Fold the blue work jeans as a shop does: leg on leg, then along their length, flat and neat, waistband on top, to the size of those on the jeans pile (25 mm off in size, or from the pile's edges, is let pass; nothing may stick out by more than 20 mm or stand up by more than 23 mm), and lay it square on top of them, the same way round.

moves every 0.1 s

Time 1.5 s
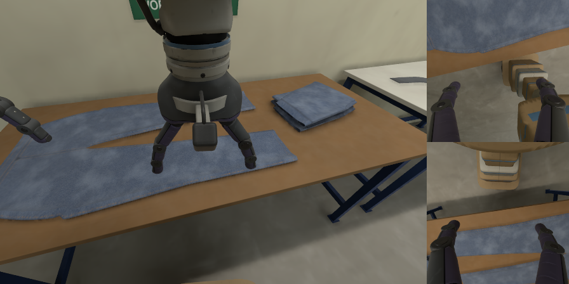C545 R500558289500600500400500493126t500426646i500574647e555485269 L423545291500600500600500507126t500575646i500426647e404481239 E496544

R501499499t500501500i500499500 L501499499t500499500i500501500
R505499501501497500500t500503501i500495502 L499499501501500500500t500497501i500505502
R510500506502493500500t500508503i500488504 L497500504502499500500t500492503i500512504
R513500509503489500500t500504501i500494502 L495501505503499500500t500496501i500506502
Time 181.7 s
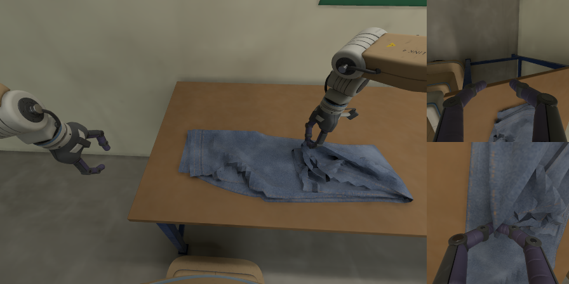C550 R585616343500600500499500400000t500490643i500505641e596530292 L426603318502594535505465594039t500528646i500473647e378522272 E503549

hold
R501499498500500500500
hold
R500500498
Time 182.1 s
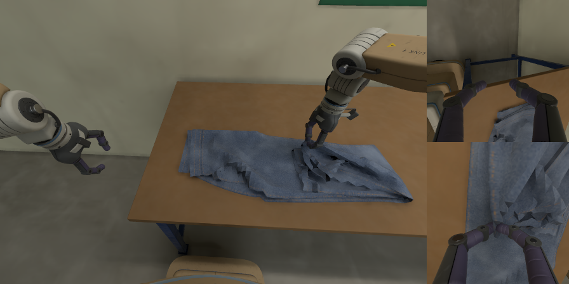C550 R585616343500600500499500400000t500490643i500504641e596531292 L426603318502594535505465594039t500528646i500473647e378522272 E503549

R498503498
R497506499
R497508500
R497509499
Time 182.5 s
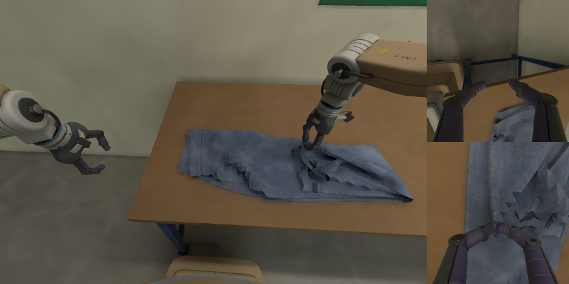C550 R584619344500600500499500400000t500490643i500504641e594532293 L426603318502594535505465594039t500528646i500473647e378522272 E503549

R497510499
R497509500
R497508499
R498505499
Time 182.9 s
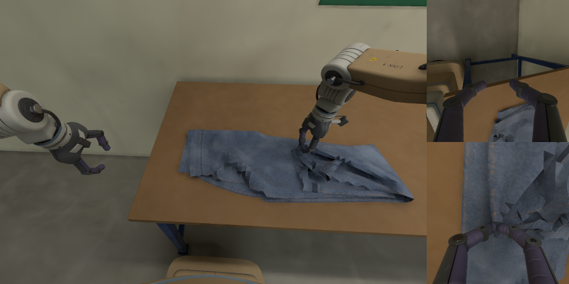C550 R583624344500600500499500400000t500490643i500504641e593535293 L426603318502594535505465594039t500528646i500473647e378522272 E503549

R500501501
R501498503t500525486i500470480
R500498504t500514494i500484493
R500499505t500496501i500507503
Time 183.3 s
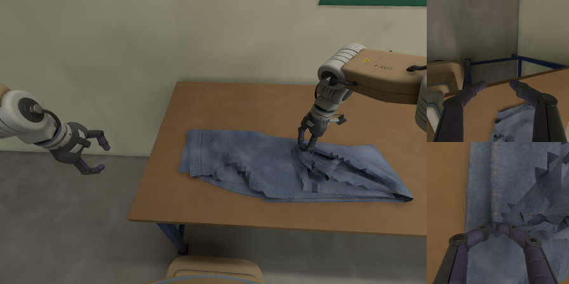C550 R583624347500600500499500400000t500489644i500505642e590537294 L426603318502594535505465594039t500528646i500473647e378522272 E503549

R501499505t500490502i500515505
R501498505t500488502i500519505
R501498506i500513503
R501495504i500507501
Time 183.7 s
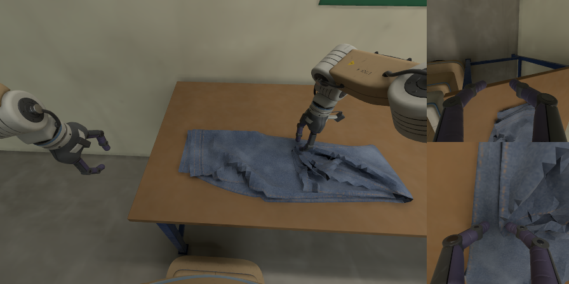C550 R583624350500600499499499400028t500477646i500522647e582540295 L426603318502594535505465594039t500528646i500473647e378522272 E503549

R501490500
R501487497i500501500
R501486495
R502485494
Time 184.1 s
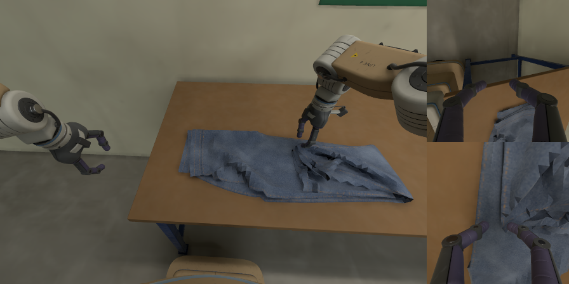C550 R583618350500600500499500400030t500477646i500523647e582537295 L426603318502594535505465594039t500528646i500473647e378522272 E503549

R503485492
R503487491
R503489490501499500500
R504491486503497500500t500498500i500501500
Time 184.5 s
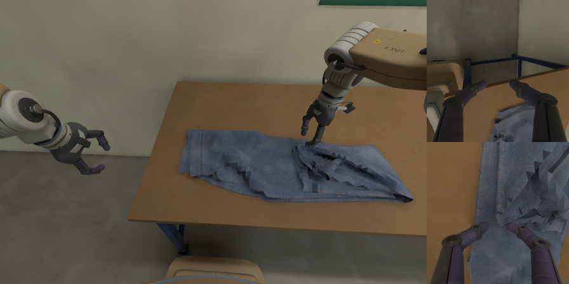C550 R584613347500600501500501400030t500477646i500523647e588531294 L426603318502594535505465594039t500528646i500473647e378522271 E503549

R505492482505495501500
R506492478506493501500t500497500i500503500
R507492474507492501500
R507493470507492501500t500498500i500503500
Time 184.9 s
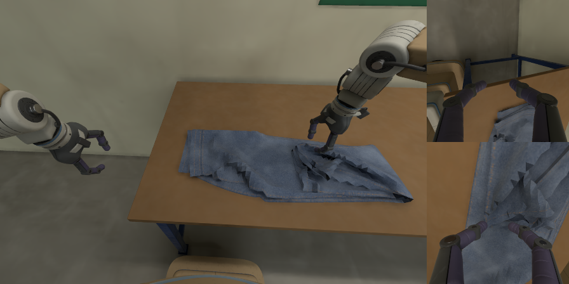C550 R587610338499599512510512401036t500473646i500526647e609527285 L425603318502594535505465594039t500528646i500473647e378522272 E503549

R507495469506492501500
R507497470506492501500t500498500i500502500
R506498473506493501500
R505499476506493502500
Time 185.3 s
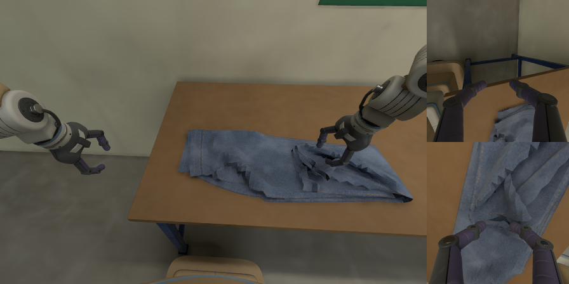C550 R590609327496598522521522405040t500472646i500528647e625527274 L425603318502594535505465594039t500528646i500473647e378522272 E503549

R505500479506494502500
R504501481506495502500
R504502482506495502500e518504477
R503503483506495502500
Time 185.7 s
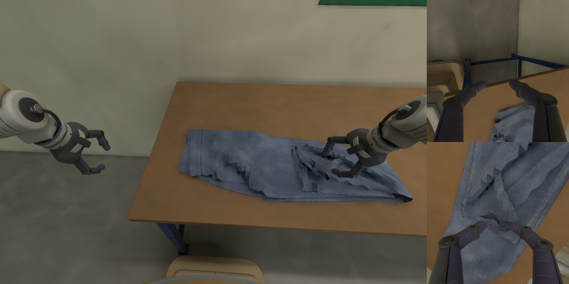C550 R592610319491595531527532409040t500471646i500528647e634529263 L425603318502594535505465594039t500528646i500473647e378522272 E503549

R503503485505495502500
R503504486505495502500t500499500i500501500
R503504488505496502500
R502504489504497502500
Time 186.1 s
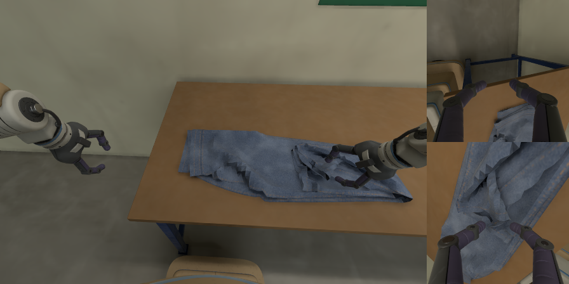C550 R593612314486592537532540414042t500471646i500529647e640533254 L425603318502594535505465594039t500528646i500473647e378522272 E503549

R501503490503497501500
R501502493503498501500
hold
hold
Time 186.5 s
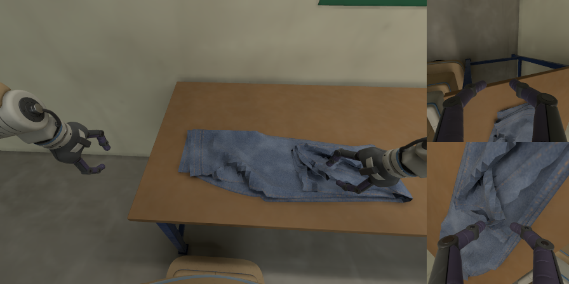C550 R593613312484590540534543416042t500470646i500529647e643536249 L425603318502594535505465594039t500528646i500473647e378522272 E503549

hold
hold
hold
R499499500
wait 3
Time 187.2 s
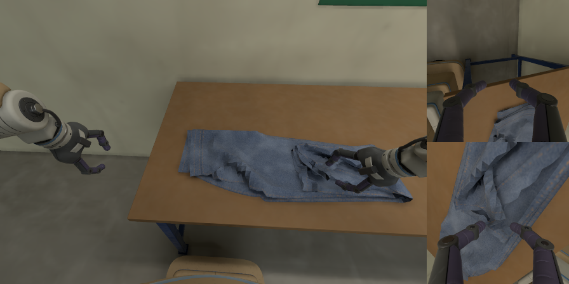C550 R593614313484590539534543416042t500470646i500529647e642536249 L425603318502594535505465594039t500528646i500473647e378522272 E503549

R500501498502500500500t500501500i500499500
R501503498504499501500
R501505498506499502500
R501506498507500503500
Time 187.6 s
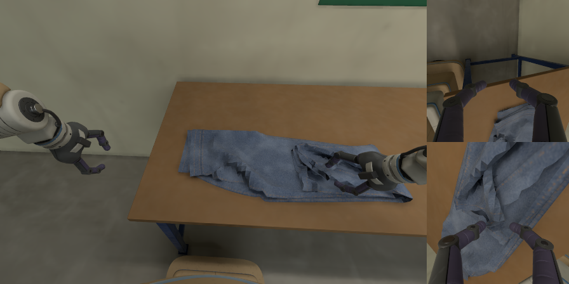C550 R593615312482588544534547419040t500471646i500528647e644538246 L425603318502594535505465594039t500528646i500473647e378522272 E503549

R501506498508500503500
R501506498508500503500
R501506498508500503500
R501506497507500503500
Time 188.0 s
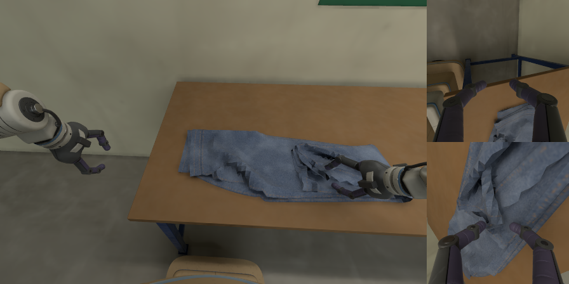C550 R594619312478581555531559425040t500471646i500528647e646542238 L425603318502594535505465594039t500528646i500473647e378522272 E503549

R501505498506500503500
R501504499505500502500t500501500i500499500
R500503501503500501500
R498501503t500502499i500498499
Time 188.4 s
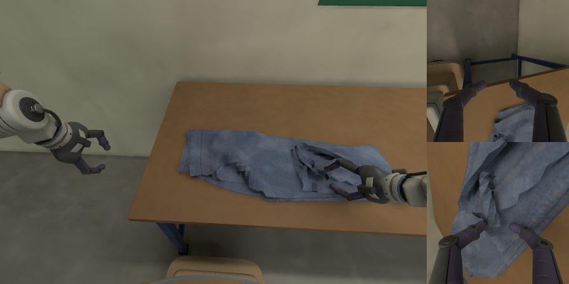C550 R594621313476577559529564429039t500472646i500527647e647544234 L425603318502594535505465594039t500528646i500473647e378522272 E503549

R497500504t500507498i500490497
R497501504t500505500i500495500
R497501504t500509498i500486497
R498501504t500502501i500498501
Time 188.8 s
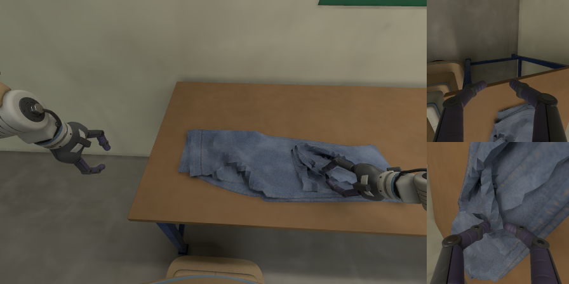C550 R593622315476577559529564429020t500480645i500517645e646544237 L425603318502594535505465594039t500528646i500473647e378522272 E503549

R498500504t500504499i500494499
R498500504t500516494i500478491
Rt500528486i500462478
Rt500523489i500469482
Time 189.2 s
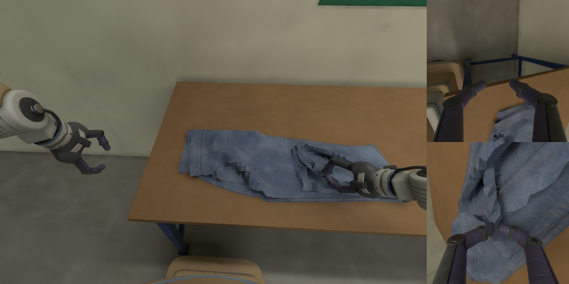C550 R592622317476577559529564429000t500490642i500506642e646544239 L425603318502594535505465594039t500528646i500473647e378522272 E503549

Rt500520490i500473483
Rt500524486i500467477
R499499500t500525485i500466475
Rt500525485i500465475
hold
Rt500525485
hold
Rt500526485
hold
Ri500464474
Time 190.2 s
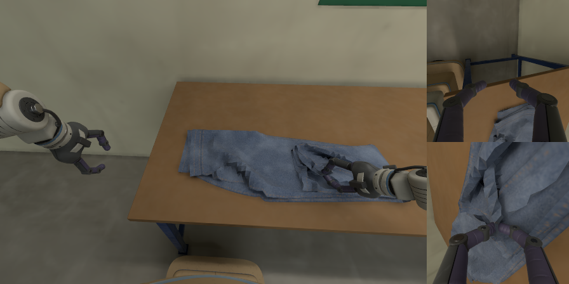C550 R592622317476577559529564429000t500491643i500507643e646544239 L425603318502594535505465594039t500528646i500473647e378522272 E503549

Rt500526484
hold
Ri500463473
R500498499
R499495498501501500500
R497492498501502500500
R496490498501503500500
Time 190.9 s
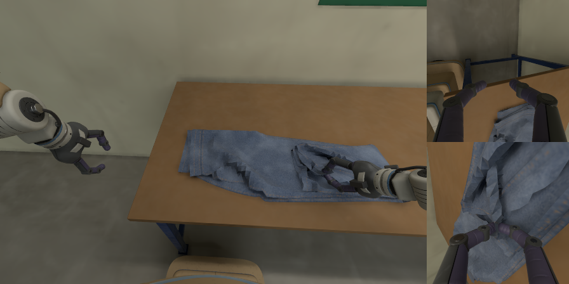C550 R592621317477577560528564429000t500491643i500507643e646544239 L425603318502594535505465594039t500528646i500473647e378522272 E503549

R496489497501504500500
R496488497501505500500
R495489496501505500500
R493488496501505500500
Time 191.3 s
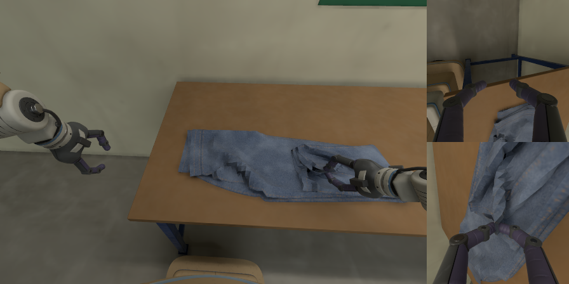C550 R590617316481576563523565428000t500491643i500507643e646543239 L425603318502594535505465594039t500528646i500473647e378522272 E503549

R493489496501505500500
R493490496500506501500
R493491496501506501500
R492493496501506500500
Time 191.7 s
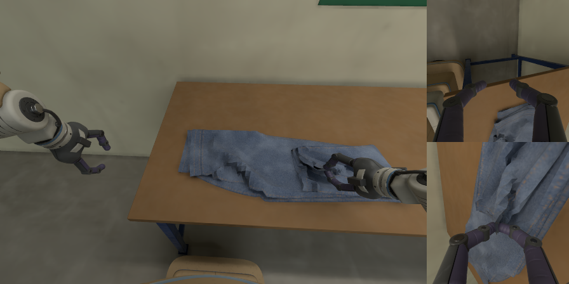C550 R587612314486575565515567427000t500491643i500507643e645542243 L425603318502594535505465594039t500528646i500473647e378522272 E503549

R492496496501507500500
R492498496501507500500
R492499496501507500500e488491529
R494499497501504500500e491489522
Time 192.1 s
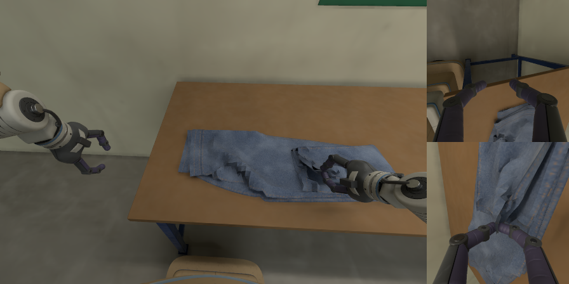C550 R584612313493573567508568427000t500491643i500506643e641540253 L425603318502594535505465594039t500528646i500473647e378522272 E503549

R498499498501502500500e495490511
Re498494505
hold
hold
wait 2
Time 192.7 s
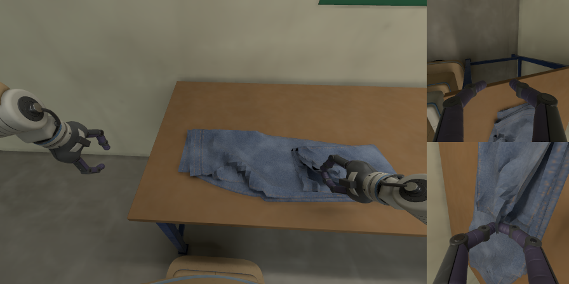C550 R584612313493573568507568427000t500492643i500506643e640536255 L425602318502594535505465594039t500528646i500473647e378522272 E503549

R499498499t500526484
hold
Ri500463472
hold
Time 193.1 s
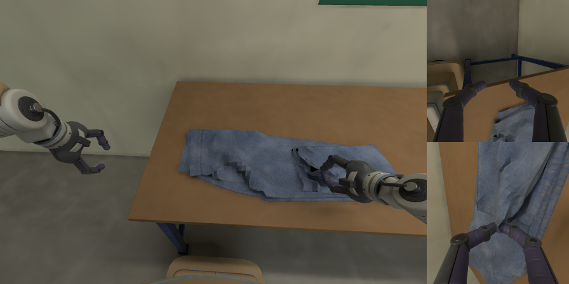C550 R584611313493573568507568427000t500493643i500507643e640536256 L425602318502594535505465594039t500528646i500473647e378522272 E503549

hold
Ri500462472
hold
hold
Rt500525484i500462471
hold
hold
hold
hold
Ri500461470
Rt500525484
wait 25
Rt500525484
hold
hold
Ri500460469
hold
hold
hold
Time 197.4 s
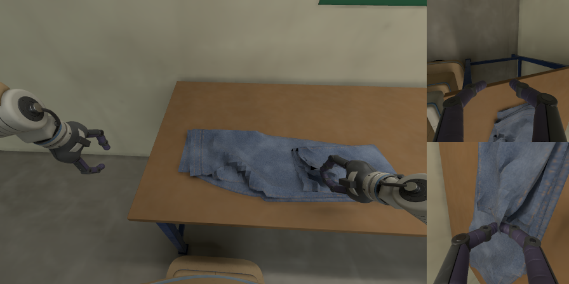C550 R584611313493573568507568427000t500494642i500507645e640536256 L425602318502594535505465594039t500528646i500473647e378522272 E503549

R490501498499500501500e487480521
R492502498498502500500e472455534
R499501499498505499500e468457533
R499501498497506499500
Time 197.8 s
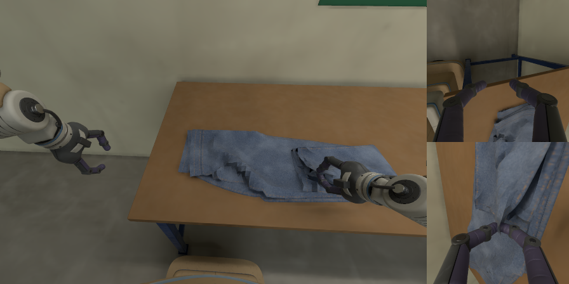C550 R582613312495574567505567426000t500494643i500507645e631524266 L425603318502594535505465594039t500528646i500473647e378522272 E503549

R495503496496505499500
R494504496496505499500
R493504496497506500500e462491527
R493504496497506500500e462495524
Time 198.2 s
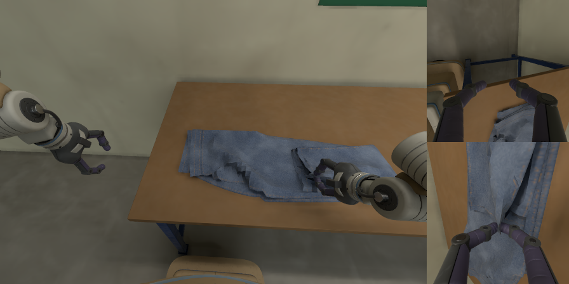C550 R579615311501578563499563422000t500494643i500507645e614517279 L426603318502594535505465594039t500528646i500473647e378522272 E503549

R494505495497505500500e470499518
R495506495497504500500e482503512
R497507495497503500500e488506509
R497507496497502500500e492508507
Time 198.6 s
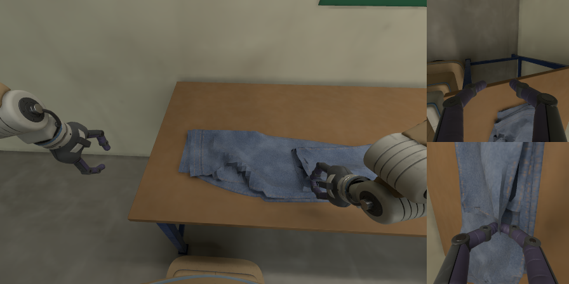C550 R578618309505581559494559420000t500494643i500507645e605518285 L426603318502594535505465594039t500528646i500473647e378522272 E503549

R497507496498502500500e497509505
R497506496498502500500e499510504
R498505496498501500500e502509502
R499504496499501500500e502508502
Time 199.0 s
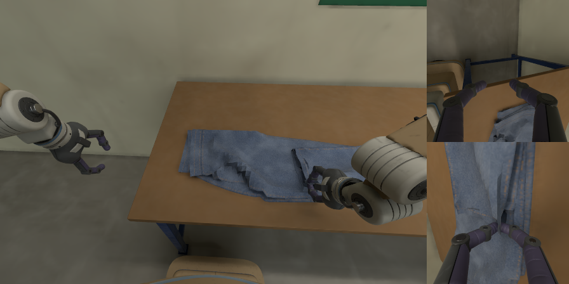C550 R576621308506583556493556418000t500494643i500507644e603521287 L426603318502594535505465594039t500528646i500473647e378522272 E503549

R499502497
hold
R500499499
hold
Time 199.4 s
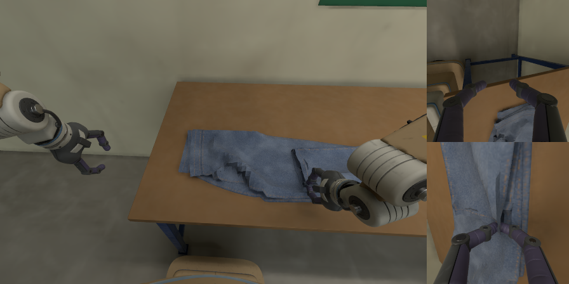C550 R576623308506583556492556418000t500494643i500507644e603523288 L426603318502594535505465594039t500528646i500473647e378522272 E503549

hold
hold
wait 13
R500500498499500501500t500525484i500461470
R500501498t500516491i500472482e513508496
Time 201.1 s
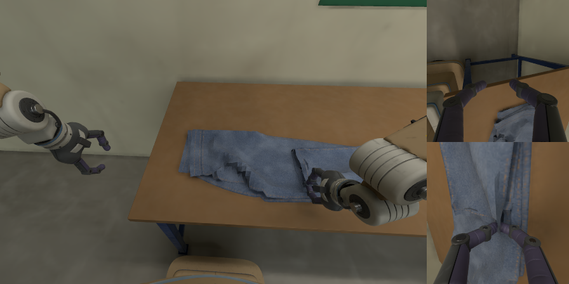C550 R576623308506583555492555417000t500494643i500507645e604523287 L426603318502594535505465594039t500528646i500473647e379522272 E503549

R501500497t500499500i500495497e508507498
R500499495t500489503i500509502e503506500
R499499493498500500500t500485503i500514502e507503497
R499498491495500501500t500486502i500515502e513503494
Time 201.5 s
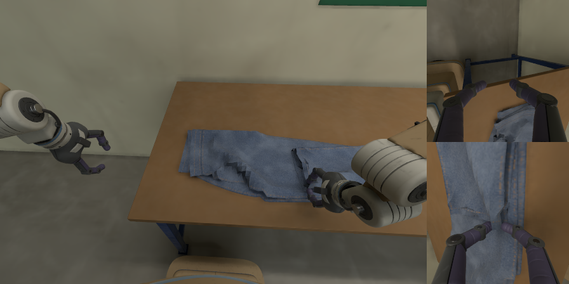C550 R576623306505584554491554416013t500484645i500513646e607525287 L426603318502594535505465594039t500528646i500473647e378522272 E503549

R500497489492500501500t500494501i500508501e516500491
R500497488491500501500e516498490
R500494489491500501500t500501500e514496490
R500490491491500501500t500499500i500502500e516494488
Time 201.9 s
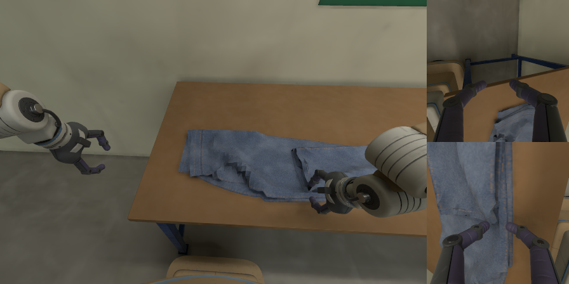C550 R576621301504591541491542410027t500478646i500521647e613524283 L426603318502594535505465594039t500528646i500473647e378522272 E503549

R501490494493499501500
R501492498496498500500
R501492500497497500500
R502490501496496499500
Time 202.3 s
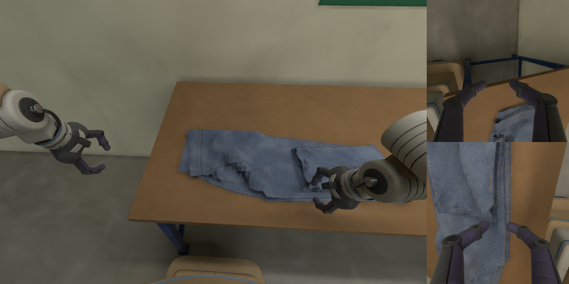C550 R577618300503594535494535407030t500477646i500523647e618522279 L426603318502594535505465594039t500528646i500473647e378522272 E503549

R503488501495496499500
R503486502495495500500
R503485502495495500500
R504483503495494499500t500499500i500501500
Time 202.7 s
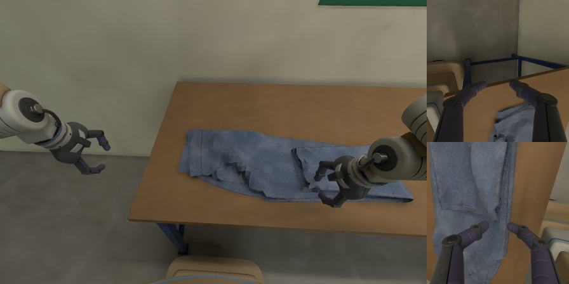C550 R578612302501596528501528404030t500477646i500523647e621518274 L425603318502594535505465594039t500528646i500473647e378522272 E503549

R505482505497489498500
R506482506498484497500t500498500i500502500
R507481508499482496500t500498500
R507481511500481496500t500497500i500502500
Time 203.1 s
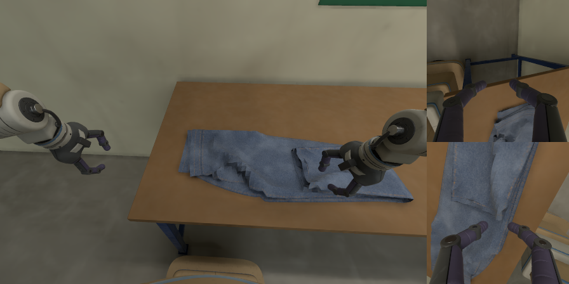C550 R580604305500597525525525406034t500475646i500525647e625515269 L425603318502594535505465594039t500528646i500473647e378522272 E503549

R507481513501481497500e505491489
R508481514501482497500t500498500i500502500e503492491
R508482514500484497500
R508483514500486497500t500499500i500502500
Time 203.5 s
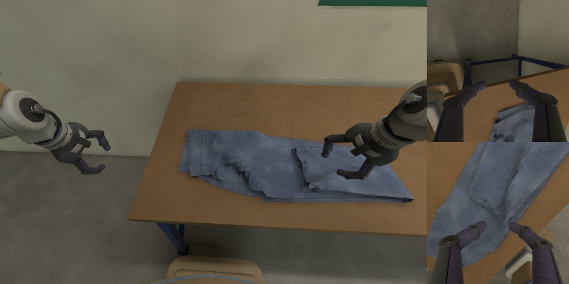C550 R583597312497597525550523416038t500472646i500527647e627512265 L425603318502594535505465594039t500528646i500473647e378522272 E503549

R507485513501488497500
R505487510501490498500
R503492505500494499500
hold
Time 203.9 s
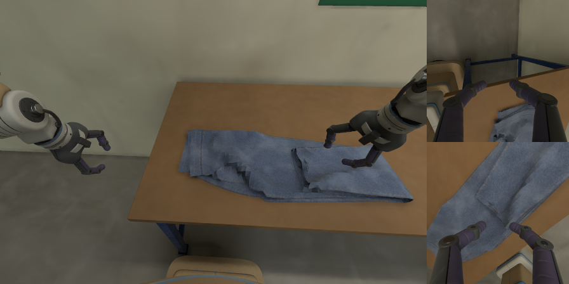C550 R585593316496597525560522423040t500472646i500528647e627510264 L425603318502594535505465594039t500528646i500473647e378522272 E503549

hold
hold
L507500499500503500500t500498500i500502500
L515501499500506500500
L519502498500507500500
